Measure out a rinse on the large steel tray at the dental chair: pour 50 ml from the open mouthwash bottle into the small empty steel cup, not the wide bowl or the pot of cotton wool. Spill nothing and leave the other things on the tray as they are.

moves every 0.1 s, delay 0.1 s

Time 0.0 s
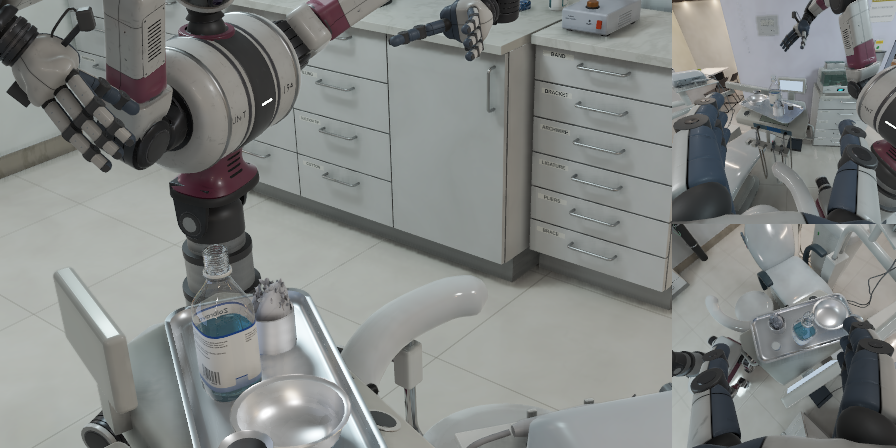C527 R424610545568573504505501400126t500425645i523574647m500574647r477574647e422571613 L533625665439507421422512561126t500576645i523426647m500426647r477426647e532614782

hold
Le502505501
Le504511503
Le506516503
Le506519504
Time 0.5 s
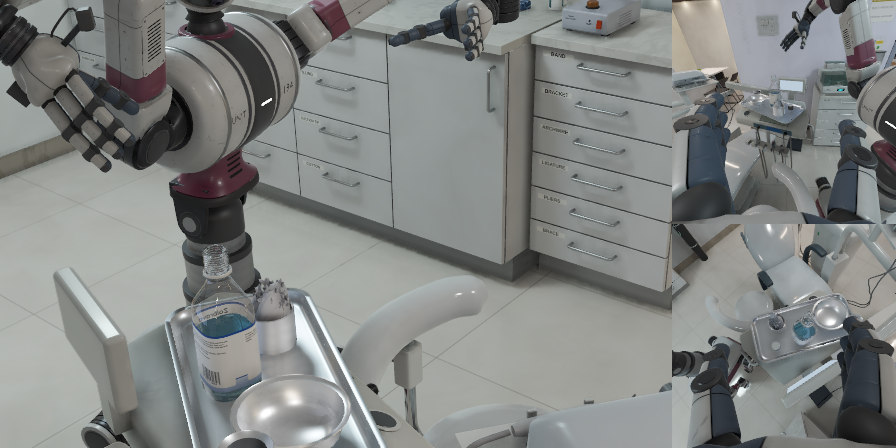C527 R424610545568573504505501400126t500425645i523574647m500574647r477574647e422570613 L533625665439507421422512561126t500576645i523426647m500426647r477426647e533617782

R501502500t500506500i500494500m500494500r500494500 L500500498e506516501
R503505499500502499500t500512500i500488500m500488500r500488500 L499501491501499500500e505507496
R505510499499505498500 L497501481502498500500
R507516498499507497500t500509499i500490499m500490499r500490499 L495503471503497499500
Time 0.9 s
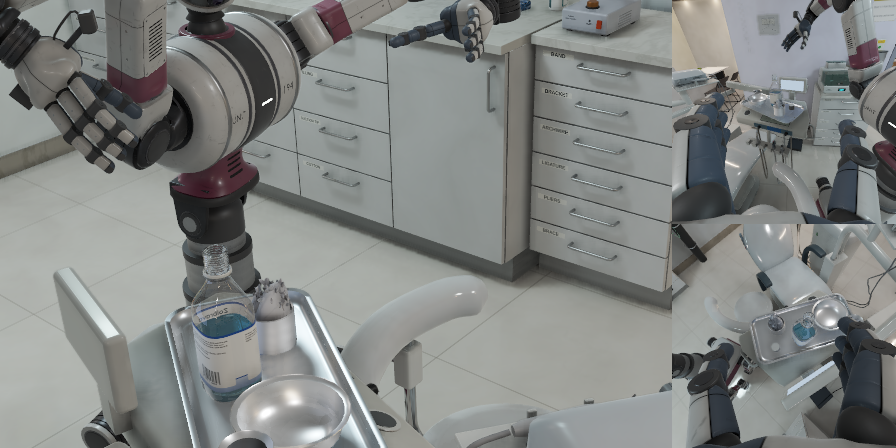C527 R426612545569572502502500400111t500434646i523563647m500563647r477563647e423570614 L532625661440508420421511560126t500576645i523426647m500426647r477426647e536622781

R510520497499508497500t500507499i500496499m500496499r500496499 L495504463505496499500
R513524496498510496500t500503500i500501500m500501500r500501500e515503507 L495505455506495499500
R514526497498512495500t500505502i500496501m500496501r500496501e518504508 L494505451506494499500
R514527497498513494500t500500499i500498500m500498500r500498500e518504508 L493505449506494499500
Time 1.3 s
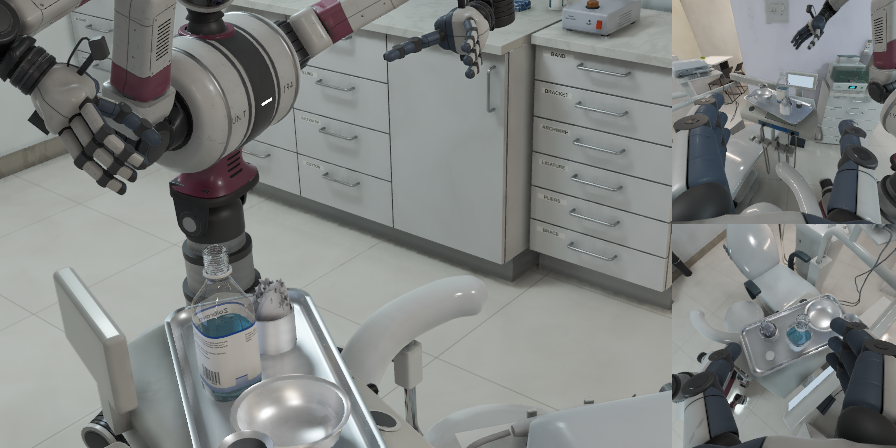C527 R431622543573568490488498401103t500439646i523560647m500560647r477560647e429571617 L530627644445516418418508556126t500576645i523426647m500426647r477426647e538616768

R514527497498513494500t500501500i500498500m500498500r500498500e519504507 L493504448506494499500
R514527497498514494500t500512501i500494501m500494501r500494501e525508503 L492504447506494499500
R513526497497514494500t500501500i500499500m500499500r500499500e528511501 L493505447506493499500
R512525497497513494500t500507500i500496500m500496500r500496500e523510503 L494506448506493499500
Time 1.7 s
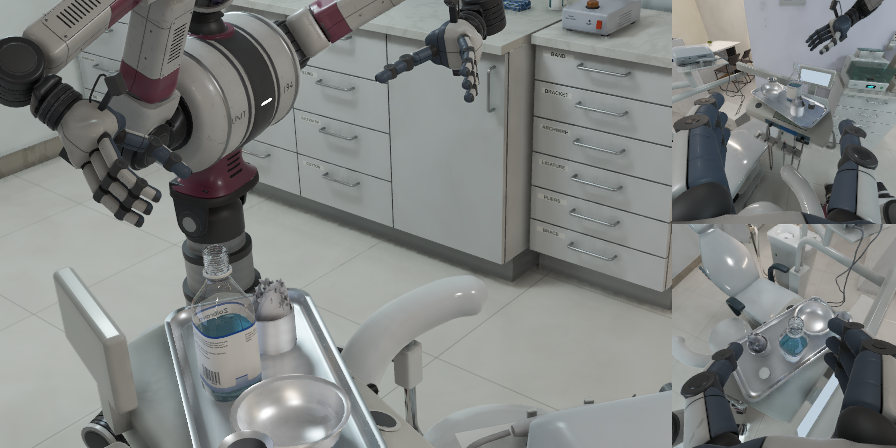C527 R436632542575561475471497404094t500444646i523556647m500556647r477556647e435573618 L527629625451523416414505551126t500576645i523426647m500426647r477426647e538610754

R511523497498513495500t500496499i500503499m500503499r500503499e517508505 L493505448506494498500
R509522498498514494500t500496499e515506506 L492504448506494498500
R509520498498514494500e514506506 L493504447506494499500
R508519498498513494500e514506505 L493505448506493499500
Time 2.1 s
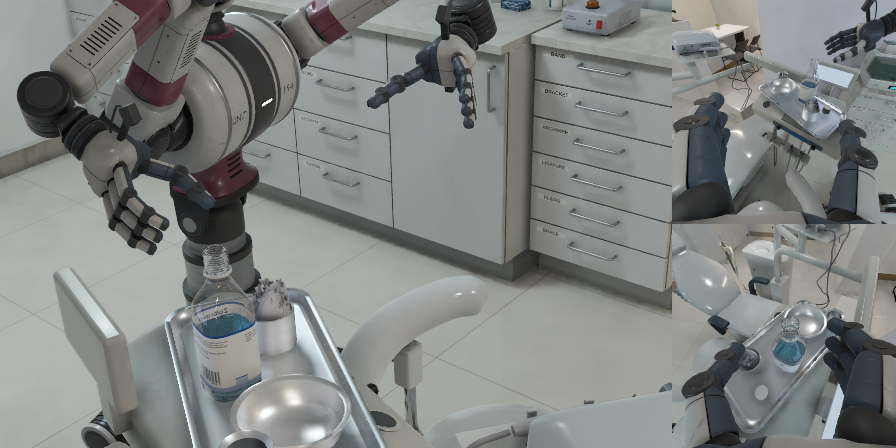C527 R441642540573552456450497414097t500442645i523557647m500557647r477557647e445577620 L523631600459533415410502544126t500576645i523426647m500426647r477426647e531604728

R508518498498513495500 L493505447506493499500
R506516499498513495500 L493505447506493499500
R505514499498512495500 L493504450505494499500
R504511499498510495500 L495504456505495498500
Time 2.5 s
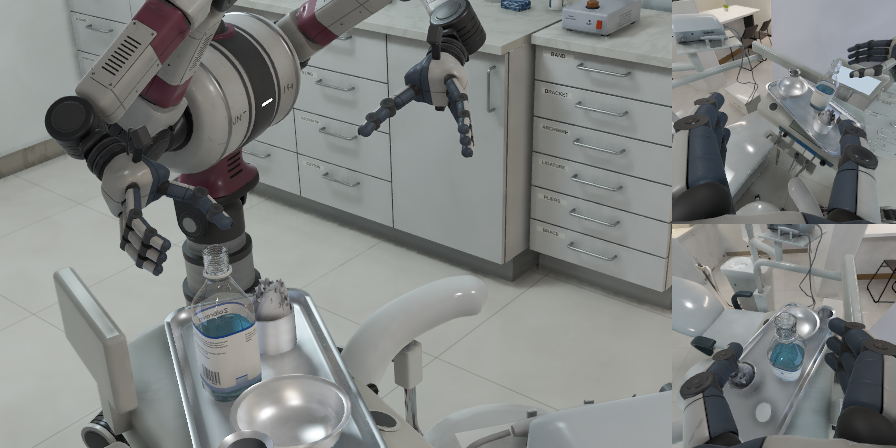C527 R443648539568546443436498423099t500441645i523558646m500558646r477558646e449579621 L520634581466540415407500537126t500576645i523426647m500426647r477426647e523602711

R503510499499508496500 L496504463504495498500
R503511499 L497502472503496499500
R502509499 L497501482
R501505500 L499500492
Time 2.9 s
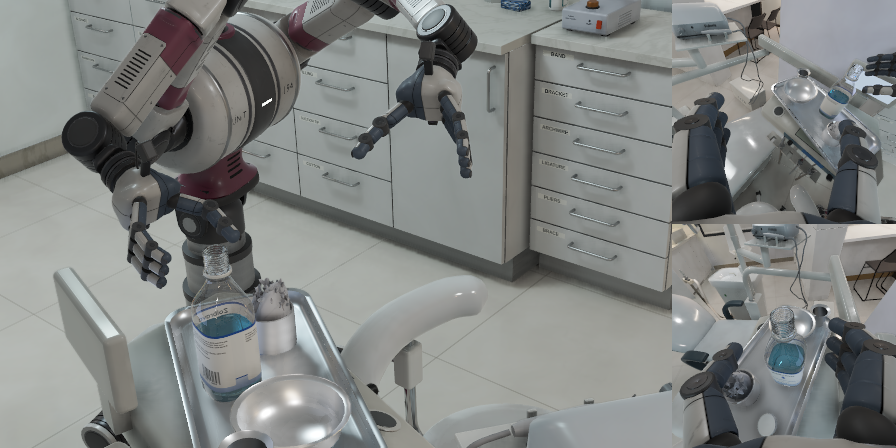C527 R444653538564542436429500429099t500441645i523558646m500558646r477558646e453582622 L518635567471545416405500532126t500576645i523426647m500426647r477426647e512606694

R500501500500500500500 L500500498500499500500
R500500501
R500500500 L500500500
hold
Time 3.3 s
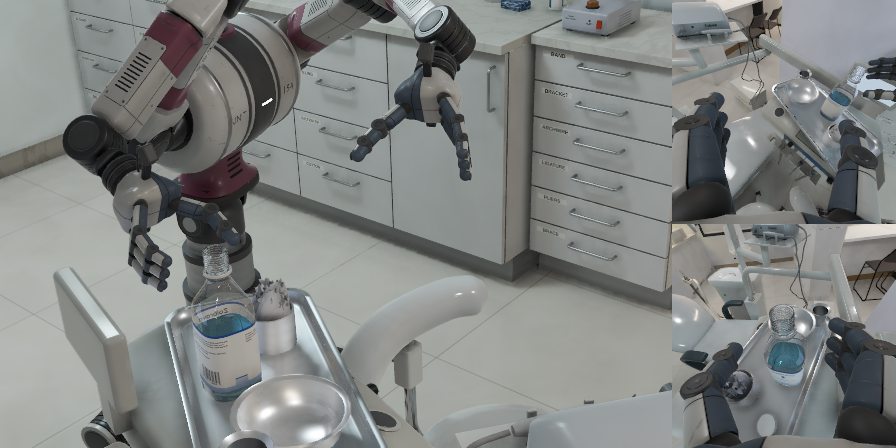C527 R444653538564542436429500429099t500441645i523558646m500558646r477558646e453582620 L517635566472545415405500531126t500576645i523426647m500426647r477426647e510607691

R502504499
R503510498
R504518496e508510486
R506524494
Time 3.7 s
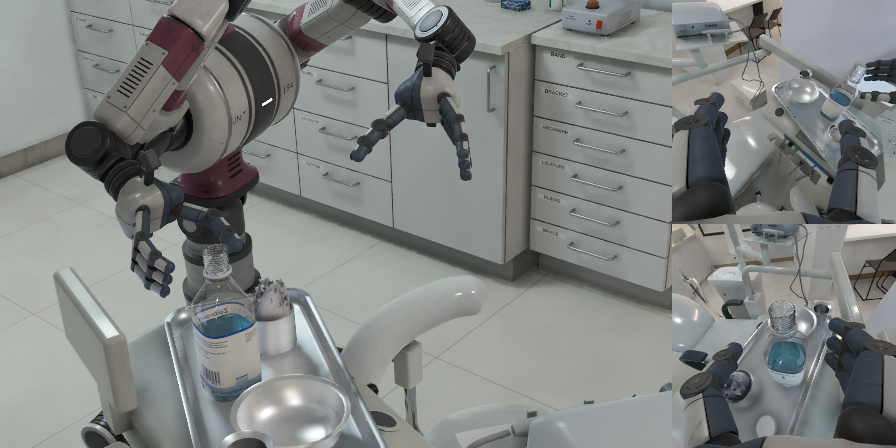C527 R445657537564542436429500429099t500441645i523558646m500558646r477558646e454584617 L517635566472545415405500531126t500576645i523426647m500426647r477426647e510607691

R508531492
R509534491t500503500i500497500m500497500r500497500
R508534492t500505500i500498500m500498500r500498500
R507531493t500503500i500498500m500498500r500498500e509521477
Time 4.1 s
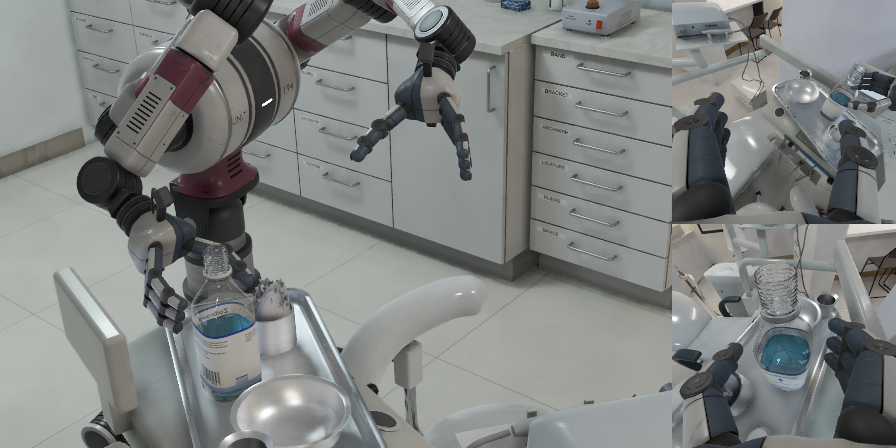C527 R449671534564542436429500429095t500443645i523556646m500556646r477556646e457591606 L517635566472545415405500531126t500576645i523426647m500426647r477426647e510607691

R506524495t500504500i500494500m500494500r500494500
R504517497
R502509498
Rt500502500
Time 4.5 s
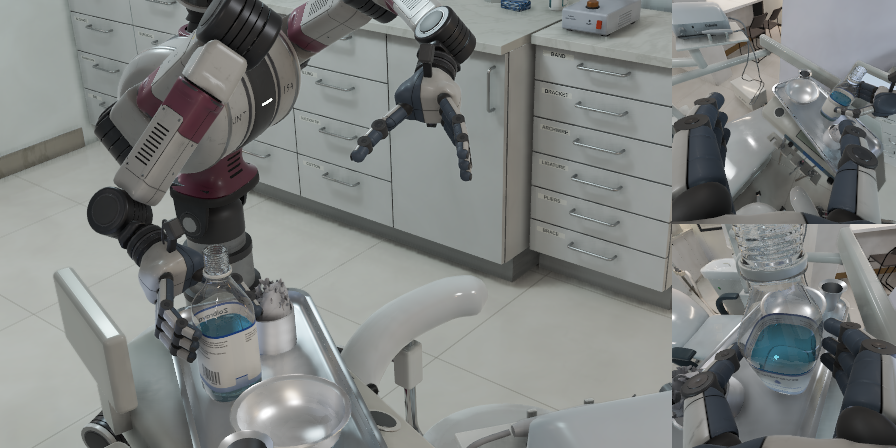C527 R450678532564542436429500429088t500446645i523551646m500551646r477551646e458596601 L517635566472545415405500531126t500576645i523426647m500426647r477426647e510607691

Rt500502500
Rt500499500i500498500m500498500r500498500
Rt500506500i500494500m500494500r500494500
Rt500505500i500494500m500494500r500494500
Rt500512500i500487500m500487500r500487500
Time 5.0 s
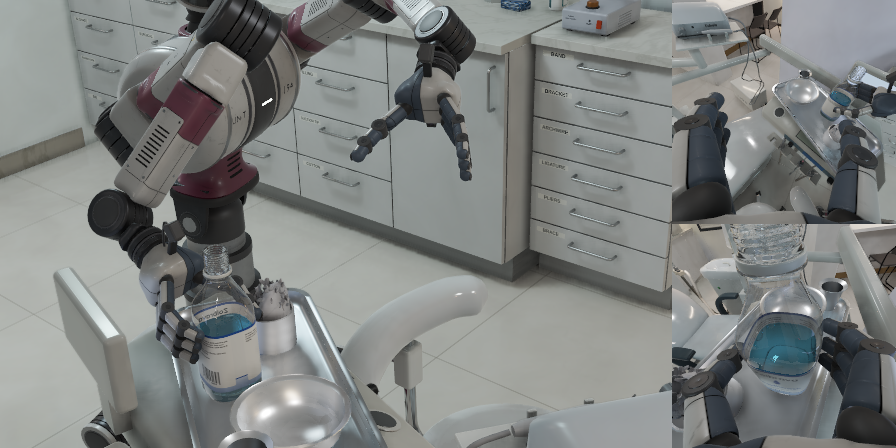C527 R450678532564542436429500429082t500448645i523548646m500548646r477548646e459597601 L517635566472545415405500531126t500576645i523426647m500426647r477426647e510607691

Rt500510500i500498500m500488500r500488500
Rt500504500i500501500m500499500r500495500
Rt500502500i500497500m500498500r500499500
Rt500511500i500492500m500494500r500495500
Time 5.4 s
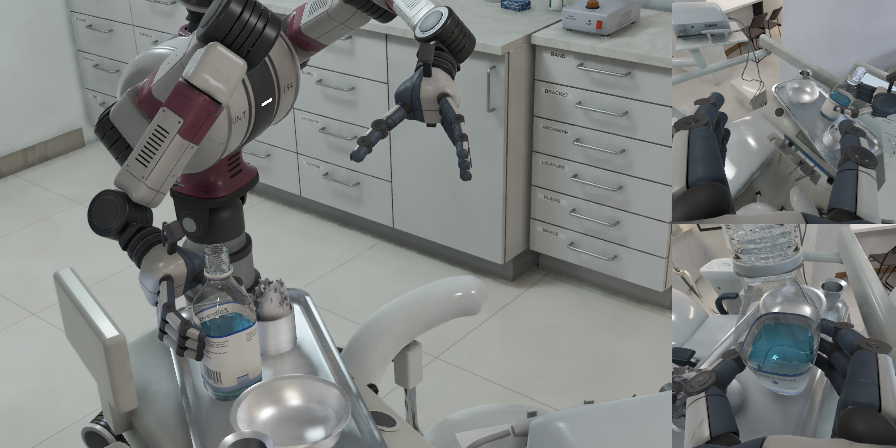C527 R450678532564542436429500429073t500452645i523545646m500543647r477541647e459597601 L517635566472545415405500531126t500576645i523426647m500426647r477426647e510607691

Rt500520498i500487499m500489499r500490499
Rt500522498m500488499r500489499
Rt500523497i500486499m500486499r500487499
Rt500523496i500485498m500485498r500486498
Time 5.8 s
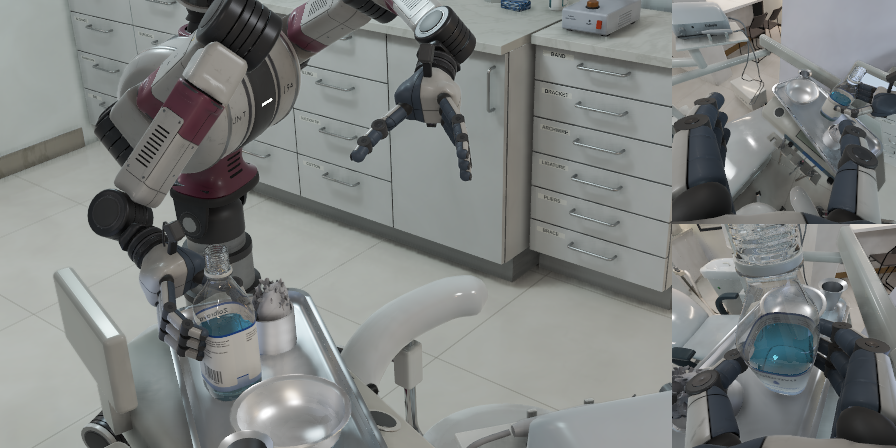C527 R450678532564542436429500429067t500456645i523542646m500540647r477539647e459597601 L517635566472545415405500531126t500576645i523426647m500426647r477426647e510607691

Rm500485498r500486498
hold
hold
R500493500
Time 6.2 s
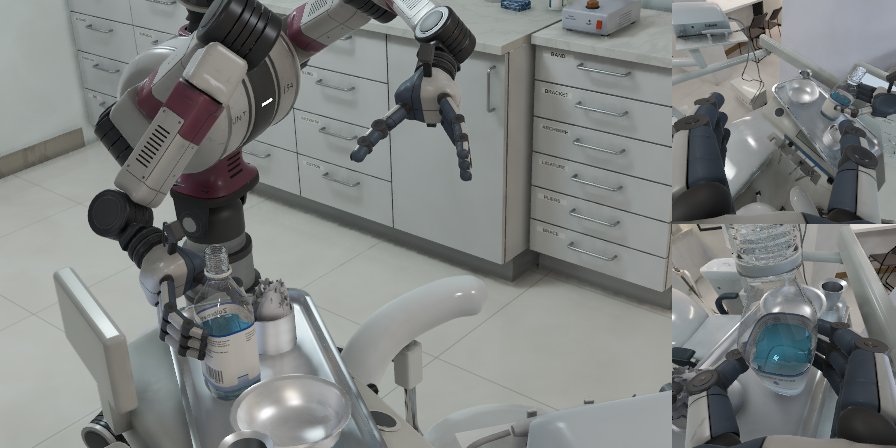C527 R450679532564542436429500429064t500457645i523540646m500539647r477537646e459597601 L517635566472545415405500531126t500576645i523426647m500426647r477426647e510607691

R500485500500501500500
R499475497501503501500
R499470495503506503500
R499474492507509505500
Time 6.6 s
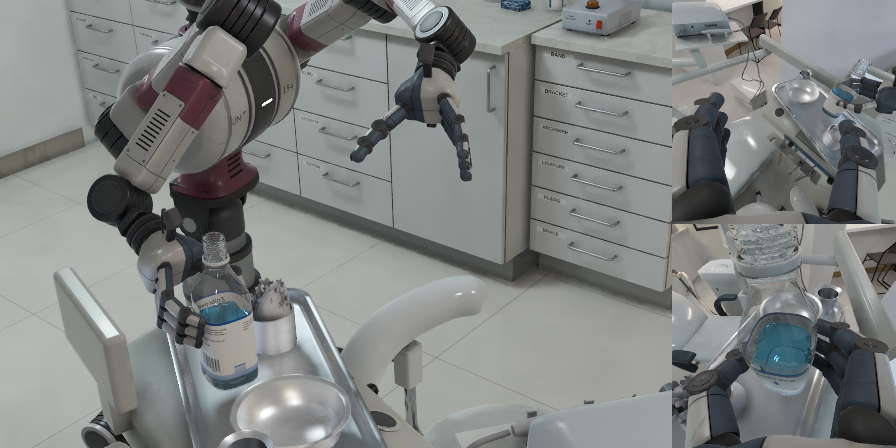C527 R450670530560545434426500432064t500457645i523540646m500539647r477537647e458591609 L517635566472545415405500531126t500576645i523426647m500426647r477426647e510607691

R499481491509511507500
R498487489510512509500
R499489489510512509500e507499524
R498491489510512510500
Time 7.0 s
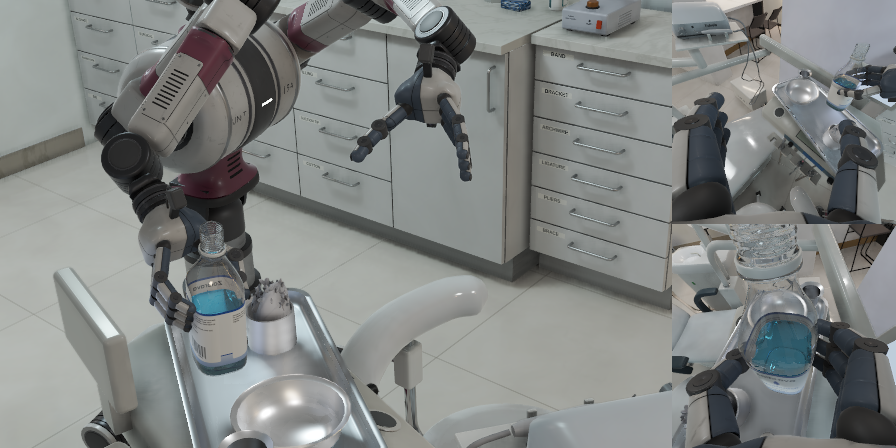C527 R449665527546559434418501443064t500457645i523540646m500539647r477537647e460588619 L517635566472545415405500531126t500576645i523426647m500426647r477426647e510607691

R498494489510512511500
R498495488509512511500
R499496487508511511500
R499497487508511512500
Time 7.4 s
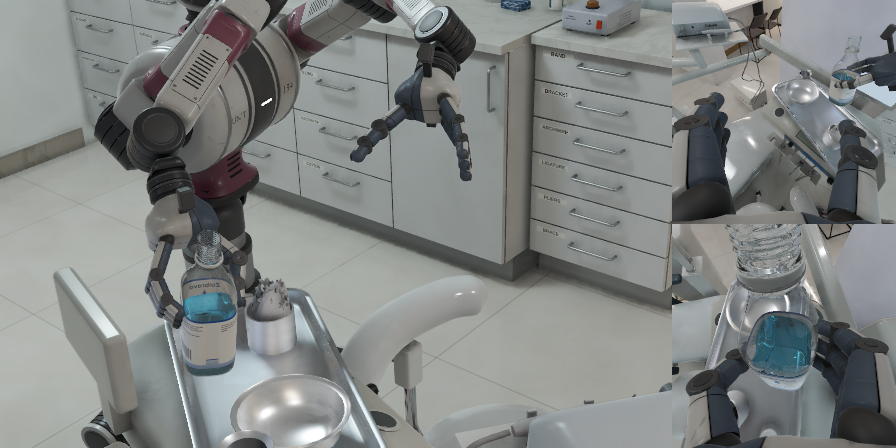C527 R448663521523575438409494459063t500457645i523540646m500538647r477536646e464590625 L517635566472545415405500531126t500576645i523426647m500426647r477426647e510607691

R499499487508511512500
R499501487508511513500
R499503487508511513500
R499504488508510514500
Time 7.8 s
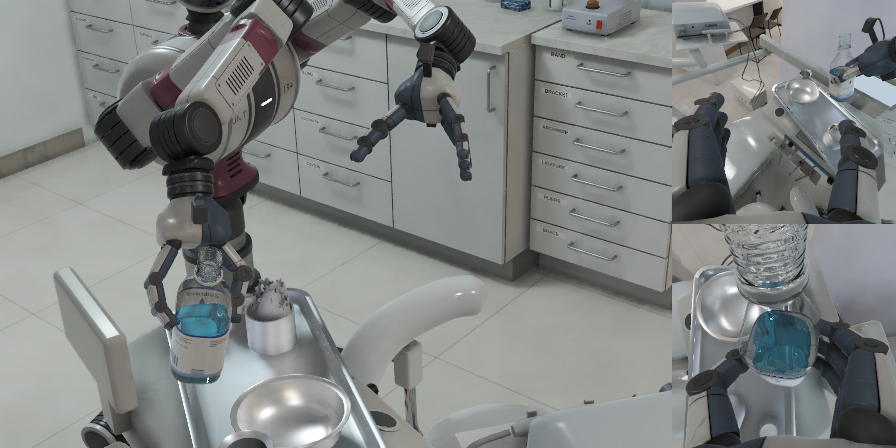C527 R447664515499584446406481472063t500457645i523540646m500538647r477535646e471600621 L517635566472545415405500531126t500576645i523426647m500426647r477426647e510607691

R499505488509509514500
R499507488509507514500
R499509489510506514500t500521497i500487499r500491499
R500511490511505514500e505530473
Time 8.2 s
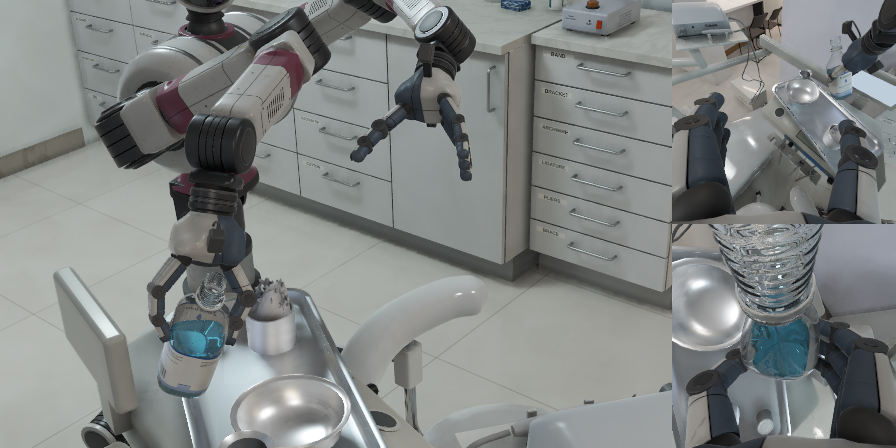C527 R446668511476589460409466478063t500457645i523540646m500538647r477535646e476612612 L517635566472545415405500531126t500576645i523426647m500426647r477426647e510607691

R500512491512503513500
R500513493512501511500
R500513495512500509500
R500511497511500508500
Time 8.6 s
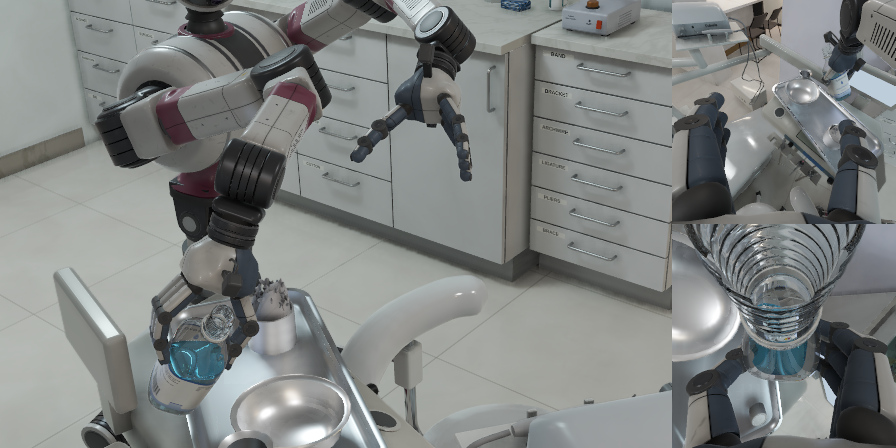C527 R445673508461589477414455474063t500457645i523540646m500538647r477534646e475621601 L517635566472545415405500531126t500576645i523426647m500426647r477426647e510607691

R500511499510500506500
R501512499509500505500
R500513499508500504500
R500511499506500503500
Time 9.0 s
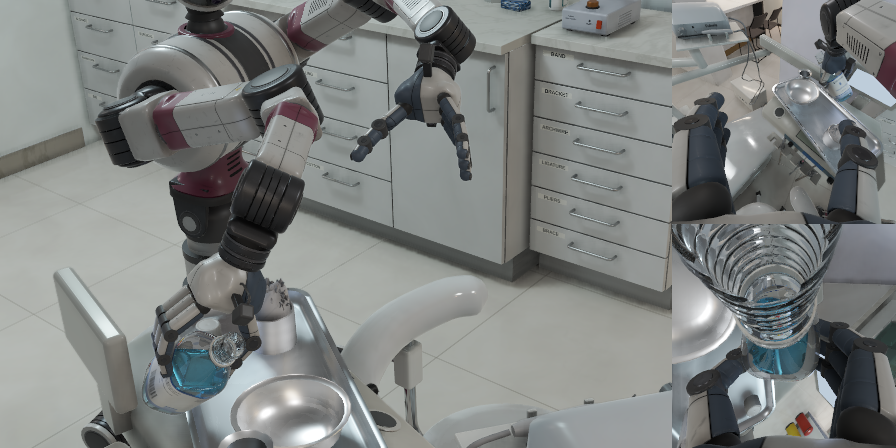C527 R445676507454588487418452469063t500458645i523540646m500538647r477535646e472625595 L517635566472545415405500531126t500576645i523426647m500426647r477426647e510607691

R502506501504500502500
R502502502503501500500
hold
hold
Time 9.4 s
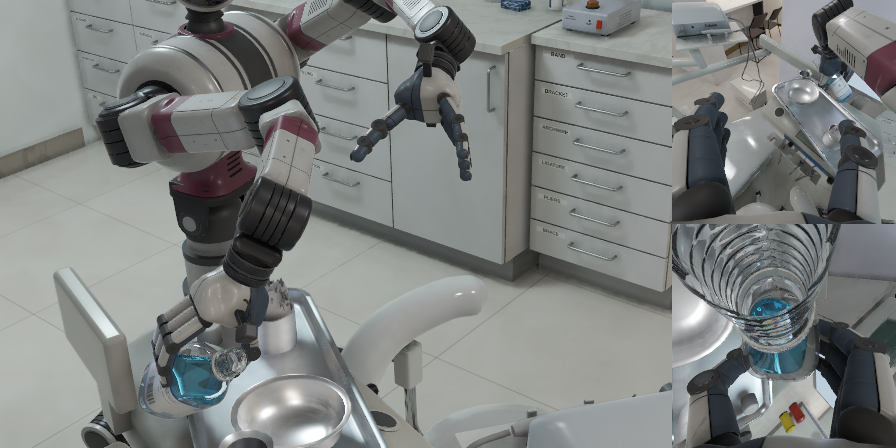C527 R445678507450586492420451466062t500458645i523539646m500538647r477535647e471628592 L517635566472545415405500531126t500576645i523426647m500426647r477426647e510607691

hold
hold
R502495501
R502490502500500498500
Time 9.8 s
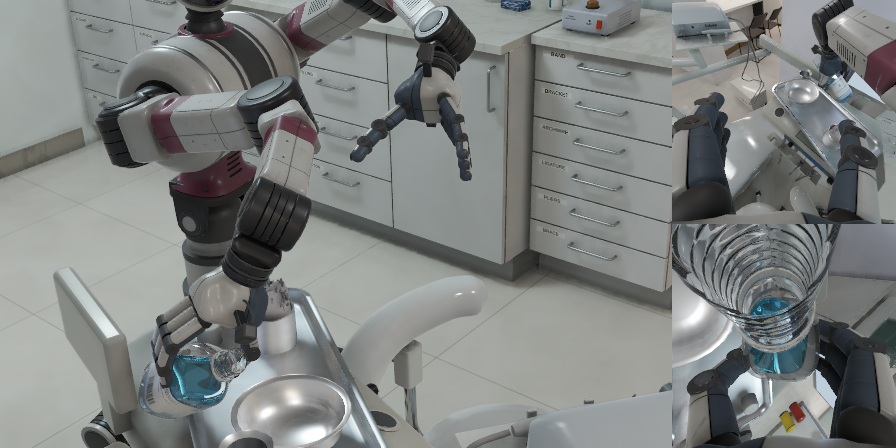C527 R445678507451587492420451466062t500458645i523539646m500538647r477535647e471628591 L517635566472545415405500531126t500576645i523426647m500426647r477426647e510607691

R502486503499499497500
R501484504497497495500
R500483505496495493500
R500484506496494491500e503481518
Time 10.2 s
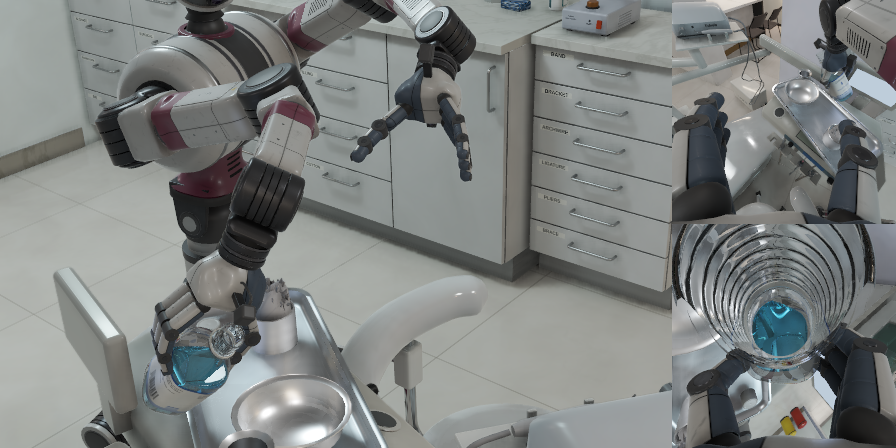C527 R445673508455589488418454465063t500458645i523539646m500538647r477534647e471624594 L517635566472545415405500531126t500576645i523426647m500426647r477426647e510607691

R501484508496492489500
R501485510495491488500
R500486513494490487500m500486498r500496499
R500488516494490487500
